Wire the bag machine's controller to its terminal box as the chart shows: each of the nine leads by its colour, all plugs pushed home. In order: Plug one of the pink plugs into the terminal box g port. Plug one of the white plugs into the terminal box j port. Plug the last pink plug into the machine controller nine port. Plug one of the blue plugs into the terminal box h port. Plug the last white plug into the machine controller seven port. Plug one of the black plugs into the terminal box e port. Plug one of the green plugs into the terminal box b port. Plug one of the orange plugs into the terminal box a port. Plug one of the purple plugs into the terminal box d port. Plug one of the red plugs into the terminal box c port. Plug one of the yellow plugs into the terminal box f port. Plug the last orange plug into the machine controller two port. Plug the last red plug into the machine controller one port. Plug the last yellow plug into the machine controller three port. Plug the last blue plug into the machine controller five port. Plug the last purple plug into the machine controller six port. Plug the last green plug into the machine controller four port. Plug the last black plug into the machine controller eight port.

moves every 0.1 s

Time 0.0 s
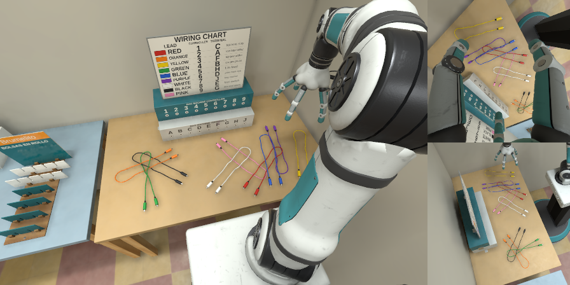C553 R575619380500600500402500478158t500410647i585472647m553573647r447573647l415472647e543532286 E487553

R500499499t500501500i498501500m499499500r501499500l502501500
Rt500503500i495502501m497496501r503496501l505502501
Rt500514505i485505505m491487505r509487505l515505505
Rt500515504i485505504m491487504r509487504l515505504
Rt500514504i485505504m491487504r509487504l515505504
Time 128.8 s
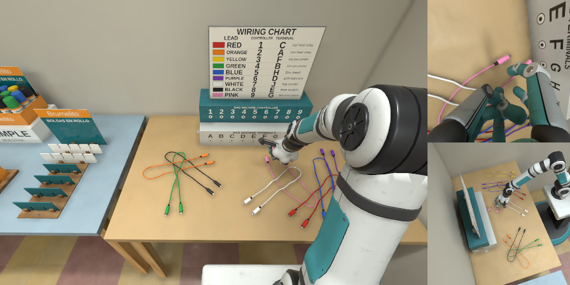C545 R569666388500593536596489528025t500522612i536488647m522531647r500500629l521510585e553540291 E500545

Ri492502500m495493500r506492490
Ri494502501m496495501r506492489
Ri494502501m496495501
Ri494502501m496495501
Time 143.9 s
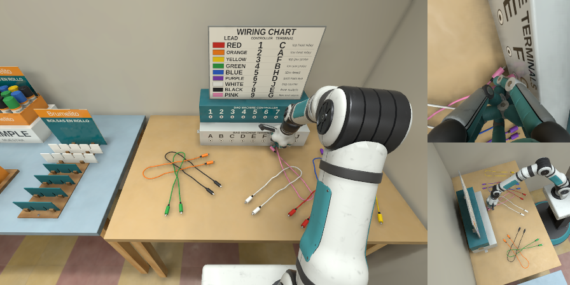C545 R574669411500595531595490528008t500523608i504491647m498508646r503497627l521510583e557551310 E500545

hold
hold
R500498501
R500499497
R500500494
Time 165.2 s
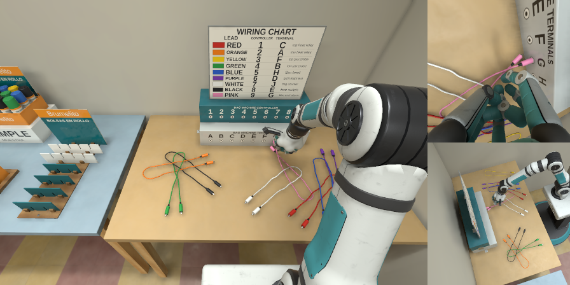C545 R574659393501596528595491529017t500523608i519494647m512516647r504495627l522509582e554541294 E500545

hold
hold
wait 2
B496500500
B487500500
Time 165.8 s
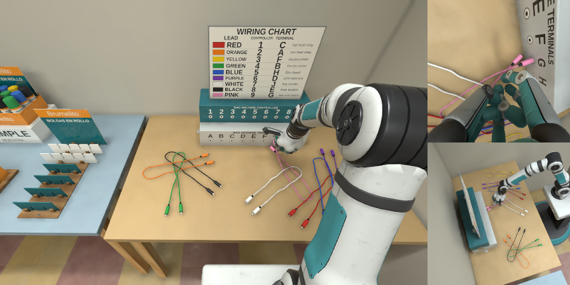C545 R574660393501596527595491529017t500523608i519494647m512516647r504494627l522509582e554541294 E500545

B478500500
B478500500
B488500500
hold
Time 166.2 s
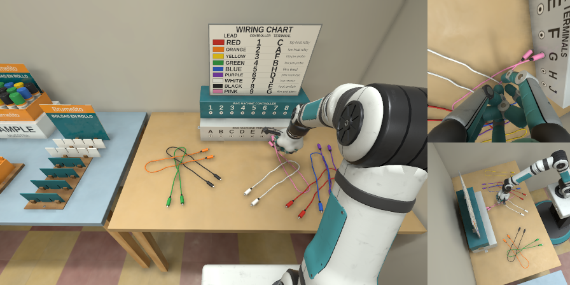C545 R574659394501596528595491529018t500523608i519494647m512516647r504494627l522509582e554541295 E500545

hold
hold
hold
hold
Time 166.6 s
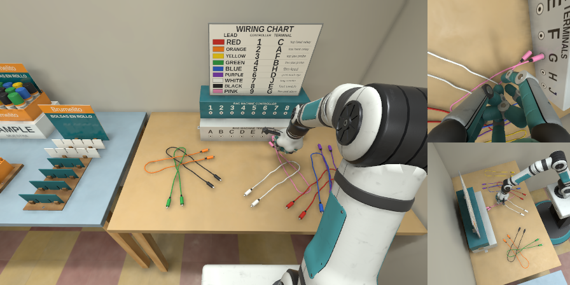C545 R574660393501596528595491529018t500523609i519494647m512516647r504494627l522509582e554541294 E500545

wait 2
Rt500504493i501499500m500501500r506493489l499498508
Rt500496506i513495505m506508504r500501502l494497526
Rt500467533i543486507m519526507r481527521l452483565
Rt500422544i576475494m532545504r457560525l394464564
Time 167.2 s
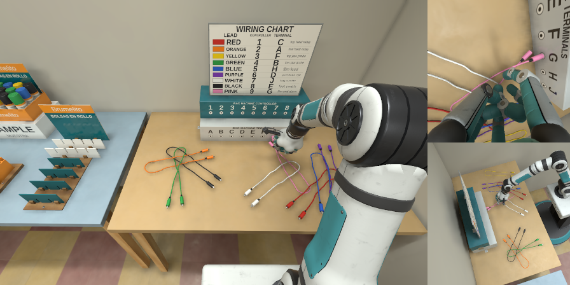C545 R574660393501596528595491529016t500517619i532490651m517524650r499498634l523508596e554541294 E500545

Rt500398530i576475482m534547497r455565517l373458541
Rt500425508m526535493r461558500
Rt500454493i524492486r477533493l447482482
Ri512496491l481494488
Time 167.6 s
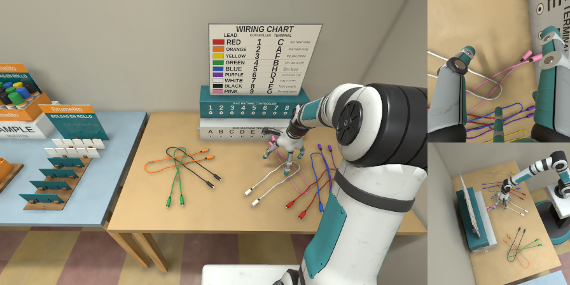C545 R574660393501596528595491529151t500418649i605466636m551570648r452566649l401468640e554541294 E500545

Rt500492497i508498493l490496492
Rt500496499l491497492
R499499496500496500500t500512500m498498500r502498500
R496500490499490500500t500515500m496495500r504495500l495499496
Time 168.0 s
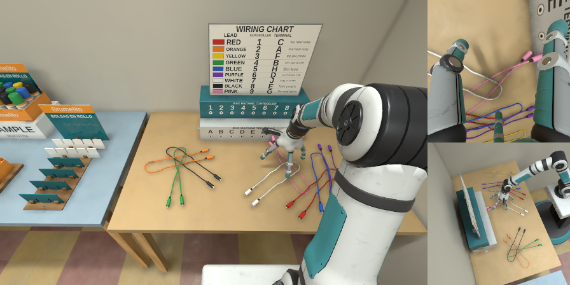C545 R573660393500596528595491531158t500412647i609465632m553572647r448572647l390464631e554541294 E500545

R493500483497483500500t500513500m494492500r506492500
R490500478496477500500t500507500m494492500r506491500
R488501476496473499500t500505500m494492500r506492500
R488502475496471499500m494491500r506492500
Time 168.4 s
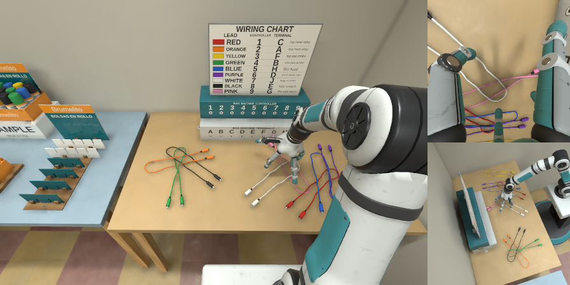C545 R569660384493597521579493560135t500426647i609465633m545562647r455562647l387464629e554540290 E500545

R487501474496470498500t500504500m494492500r506492500
R487501474496470498500t500504500m494492500r506492500
R486501475497470498500t500506500m494492500r506492500
R485501476497470497500t500507500m494491500r506491500
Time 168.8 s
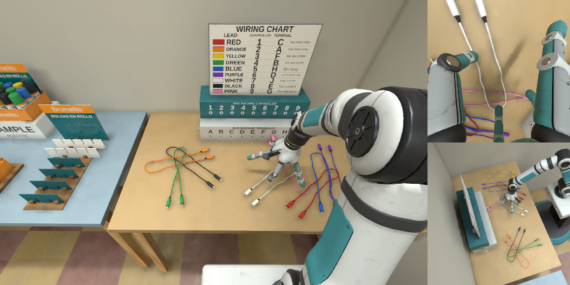C545 R563661374488598513549494587119t500431647i609465633m539554647r461554647l387464629e552538286 E500545

R485501475497471496500t500507500m494491500r506491500
R485501475497471496500t500507500m493491500r506491500
R485502475498471496500t500507500m493491500r507491500
R484502475498471496500t500508500m493491500r507491500
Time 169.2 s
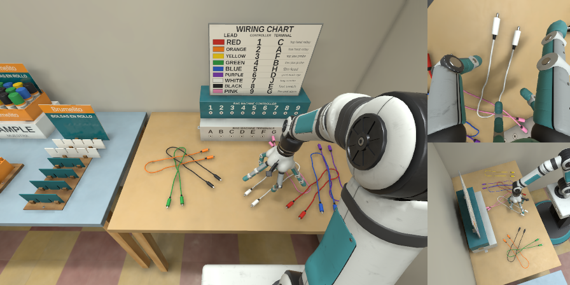C545 R556662362491600504500496600094t500441647i609465633m531542647r469542647l387464629e549536281 E500545

R484501475499471496500t500508499m493490495r507490495
R484501476499470496500t500509500m493490491r507490491
R484501477500472497500t500510500m493491489r507491489
R486501479500476497500t500511497m494492490r506492490
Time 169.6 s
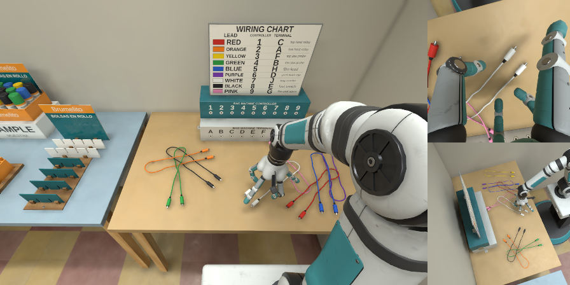C545 R548663352497600500456499590066t500451647i609465633m522530639r478530639l387464629e547535274 E500545

R489500483500481497500t500511492m494492493r506492493
R492500488500486498500t500511489m494491496r506491496
R495500492500491499500t500511489m494492499r506492499
Rt500511493m497496500r503495500
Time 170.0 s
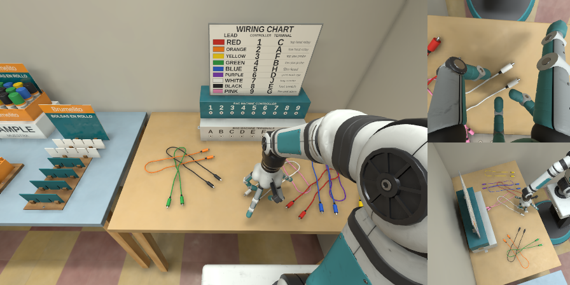C545 R544663347501600500437500578041t500466636i609465633m515521633r485521633l387464629e546534270 E500545

Rt500509497m497497500r502497500
R501500500t500507499
Rt500505500
Rt500505500r501499500
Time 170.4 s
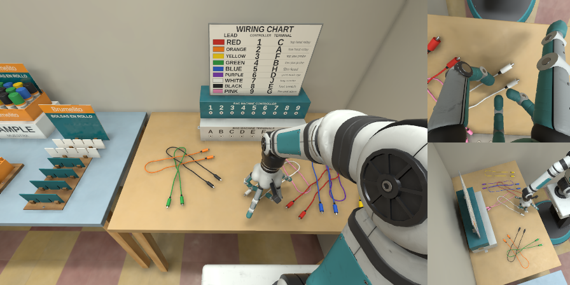C545 R544663346500600500437500577030t500475633i609465633m513518633r487518633l387464629e546534270 E500545

Rt500500498i503499497m498497498r503497498l501500501
Rt500501500i504498496m500499500r501500500l501500500
Rt500501500i502499498
Rm501501501r499501501l499500499
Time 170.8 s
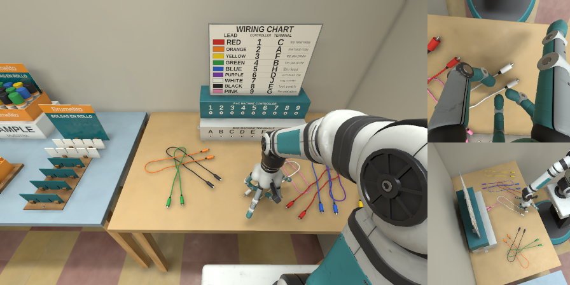C545 R544663346500600500437500578027t500477633i609464632m512516632r488517632l390464631e546534270 E500545

Ri504499496l496499496
R498506498i504499496l496499496
R494517495l496498496
R490526493
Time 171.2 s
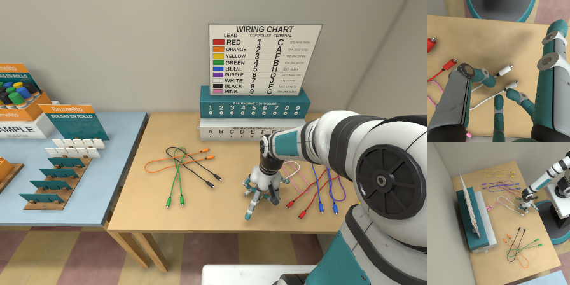C545 R543667346500600500437501578027t500478633i609465632m512517633r488517633l389464631e545534272 E500545

R489531494
R492530495501499501500l499500499
R497523497
R500513499
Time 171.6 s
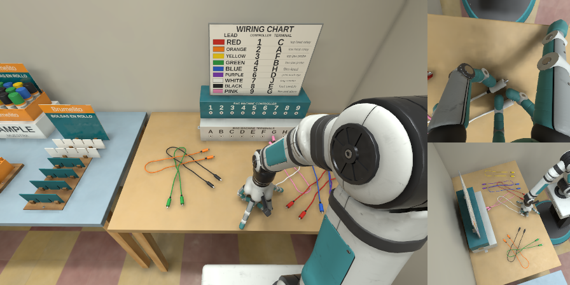C545 R539679344500600500436500577027t500479633i609465632m512517633r488517633l387463629e544536281 E500545

R501505499
hold
hold
Rt500502500m499498500r501498500
Rt500505500m497496500r503496500
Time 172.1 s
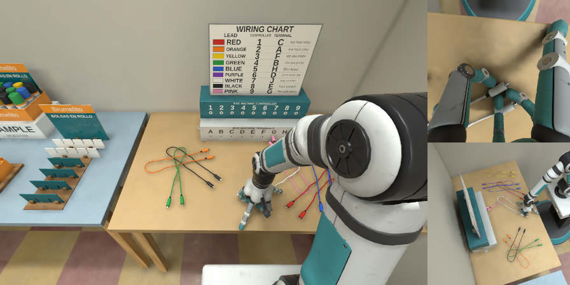C545 R539681344500600500436500577026t500479633i609465632m512517633r488517633l387463629e544537283 E500545

hold
Rt500505500m497496500r503496500
Rt500505500m497496500r503496500
Rt500505500m497496500r503496500
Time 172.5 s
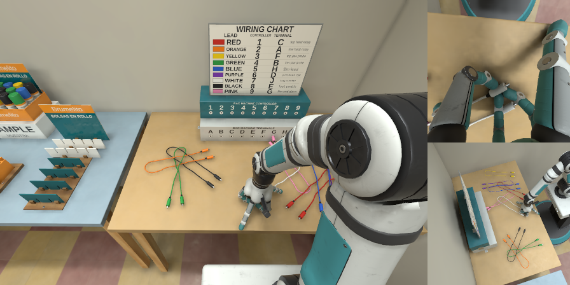C545 R539681344500600500436499577015t500485633i609465632m509513633r491513633l387463629e544537283 E500545

Rt500499500m500499500r502498500
Rt500502498i503499497m499498498r501498498l501500501
Rt500504496i500500499m498496496r502497496l505501504
Rt500507495i497501503m497495496r503496496l506502505
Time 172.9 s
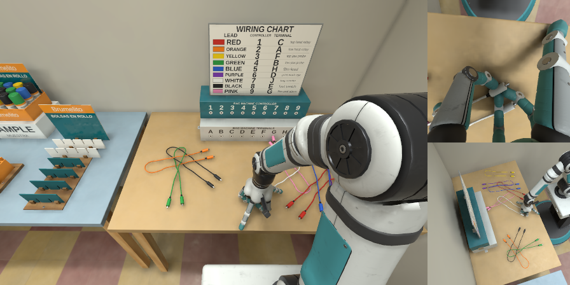C545 R539681344500600500436500577013t500485633i609465633m509512633r492511633l388464630e544537283 E500545

Ri494502505l506502505
Ri494502505r502496497l506502505
Ri493502505l506502505
Ri493502505l506502505
Rl506502505
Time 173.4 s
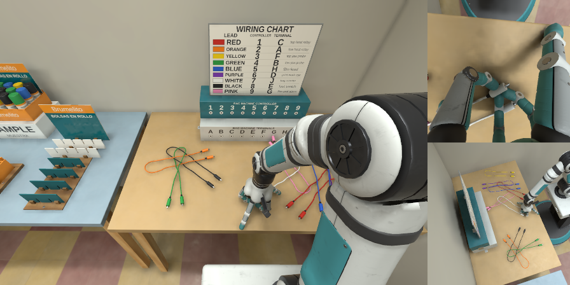C545 R539681344500600500436500577012t500486632i606466636m508511632r492511632l394465635e544537283 E500545

R501500500
R501496500i494502505l506502505
R501492500
R500488499i494502504r501495497
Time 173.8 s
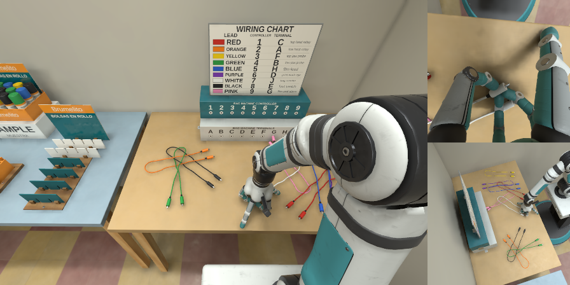C545 R539679344500600500436500577012t500486632i601467639m508511632r492511632l399467639e544536281 E500545

R500484499
R501480499
R501480499i498501501
R501488499i497501502
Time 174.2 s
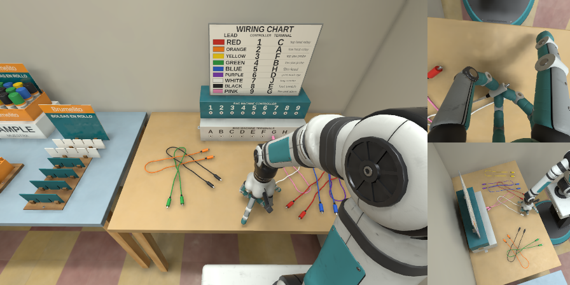C545 R539671344500600501436499577012t500486632i597469642m508511632r492511632l401468641e545534274 E500545

R501496500
hold
hold
hold
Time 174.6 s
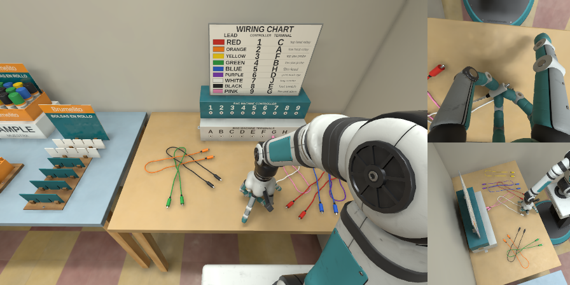C545 R539670344500600500436500577012t500486632i594469643m508511632r492511632l401468641e545534273 E500545

R501499499500502500500
R500499500500509500500
R500498501500517500500
R499497502500525500500
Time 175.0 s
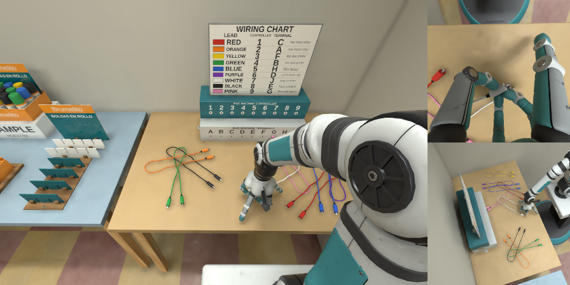C545 R539670344500600500447500585012t500486632i594470643m508511632r492511632l401468641e545534273 E500545

R499497502500531500500
R499498502500535500500
R498498502500536500500
R498497504500535501500
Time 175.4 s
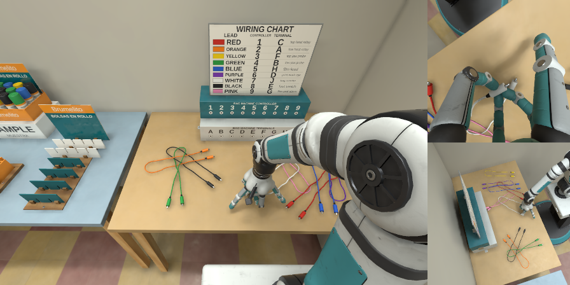C545 R538669345500600500496500600012t500486632i594470643m508511632r492511632l401468641e544534274 E500545

R498497506500535501500
R498497508500536500500
R498497510500535500500
R498497512500535500500
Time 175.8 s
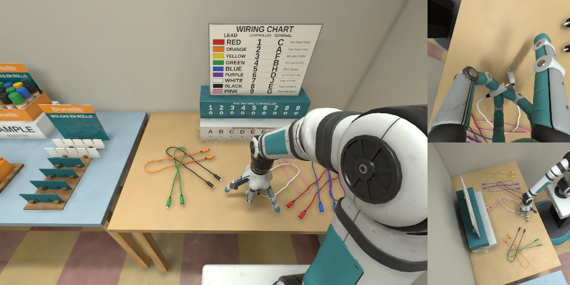C545 R537668349500600500548500588012t500486632i594470643m508511632r492511632l401468641e544535276 E500545

R499497513500535500500
R503498512500534501500
R509498511501534501500t500506496i501500499m499495498r501496498
R519498507501531500500
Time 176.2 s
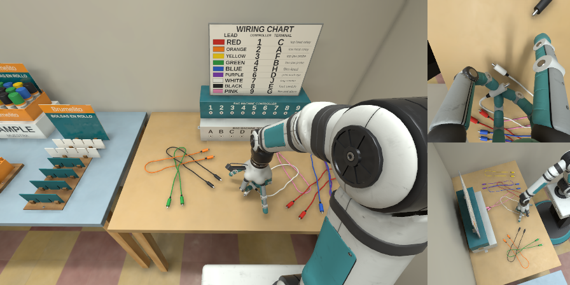C545 R538667355500600500586500552012t500486632i594470643m508511632r492511632l401468641e544536280 E500545

R529499501500528500500
R539500495500524500500i498500501m499495497
R545500492500520500500
R546500491500519500500
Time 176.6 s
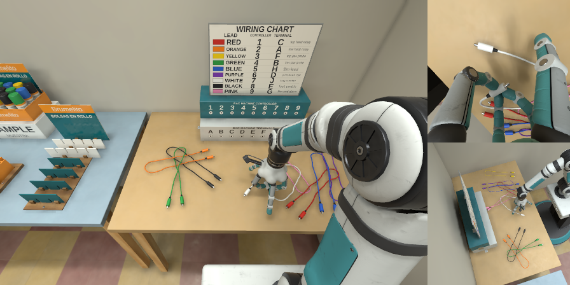C545 R554668354499600500599501517012t500486632i594470643m508511632r492511632l401468641e548536279 E500545

R546500491500519499500
R546500491500518499500
R547500492500518499500
R547501494500518499500
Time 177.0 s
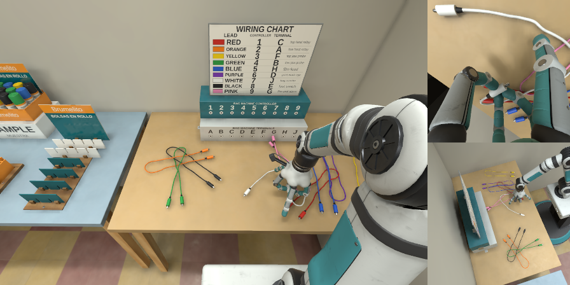C545 R574668350499600500599501488012t500486632i593470644m508511632r492511632l401468641e552536279 E500545

R546501499500518499500
R541500515500514499500
R535499532500508499500
R528500545500504499500
